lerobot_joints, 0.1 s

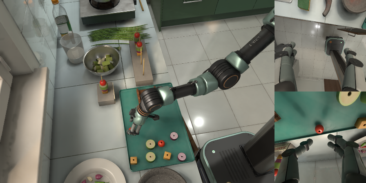R joints 43 -11 53 -17 -76 -67, 706 -157 81, 36 -10 -93, 26 96 0, 39, tips 0 -29 146, 12 27 146, -12 28 147. L joints -21 136 122 -60 49 -61, 411 360 279, 0 0 -100, 0 -100 0, 126, tips 0 75 145, 12 -74 147, -12 -74 147. Torso joints 775. Base. Camera 767 295 1014, -12 -55 -82, -97 25 -3
{"right_j1.pos": 42.9, "right_j2.pos": -11.4, "right_j3.pos": 53.0, "right_j4.pos": -16.8, "right_j5.pos": -76.1, "right_j6.pos": -67.2, "right_grip.pos": 31, "right_thumb_x.pos": 0.0, "right_thumb_y.pos": -29.0, "right_thumb_z.pos": 145.7, "right_index_x.pos": 11.5, "right_index_y.pos": 27.4, "right_index_z.pos": 146.4, "right_middle_x.pos": -11.5, "right_middle_y.pos": 27.7, "right_middle_z.pos": 146.7, "left_j1.pos": -20.7, "left_j2.pos": 135.9, "left_j3.pos": 122.1, "left_j4.pos": -59.6, "left_j5.pos": 48.9, "left_j6.pos": -60.6, "left_grip.pos": 100, "left_thumb_x.pos": 0.0, "left_thumb_y.pos": 75.1, "left_thumb_z.pos": 145.4, "left_index_x.pos": 11.5, "left_index_y.pos": -74.1, "left_index_z.pos": 146.5, "left_middle_x.pos": -11.5, "left_middle_y.pos": -74.1, "left_middle_z.pos": 146.5, "t1.pos": 774.9, "forward.pos": 0.0, "left.pos": 0.0, "turn_left.pos": 0.0}

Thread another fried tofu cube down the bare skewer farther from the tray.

{"right_j1.pos": 43.3, "right_j2.pos": -11.8, "right_j3.pos": 52.2, "right_j4.pos": -17.4, "right_j5.pos": -75.8, "right_j6.pos": -66.8, "right_grip.pos": 31, "right_thumb_x.pos": 0.0, "right_thumb_y.pos": -29.1, "right_thumb_z.pos": 145.7, "right_index_x.pos": 11.5, "right_index_y.pos": 27.2, "right_index_z.pos": 146.4, "right_middle_x.pos": -11.5, "right_middle_y.pos": 27.2, "right_middle_z.pos": 146.7, "left_j1.pos": -20.9, "left_j2.pos": 134.6, "left_j3.pos": 121.3, "left_j4.pos": -60.3, "left_j5.pos": 49.7, "left_j6.pos": -61.2, "left_grip.pos": 100, "left_thumb_x.pos": 0.0, "left_thumb_y.pos": 75.2, "left_thumb_z.pos": 145.4, "left_index_x.pos": 11.5, "left_index_y.pos": -74.1, "left_index_z.pos": 146.5, "left_middle_x.pos": -11.5, "left_middle_y.pos": -74.1, "left_middle_z.pos": 146.5, "t1.pos": 774.9, "forward.pos": 4.8, "left.pos": 28.5, "turn_left.pos": -0.3}
